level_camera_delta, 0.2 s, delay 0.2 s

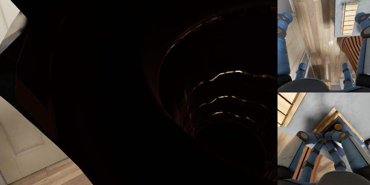R 63 432 599, 0 100 0, 55 0 -84, 14, tips 0 -17 179, 17 -1 179, 1 17 179, -16 2 179. L -107 104 926, 0 100 0, 97 0 -23, 195, tips 0 110 179, 110 0 179, 0 -110 179, -110 0 179. Base. Camera 496, 0 45 89, 100 0 0

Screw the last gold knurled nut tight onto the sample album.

R500479499500476500511t500493500i507500500m500507500r494500500 L500500500 B500500500
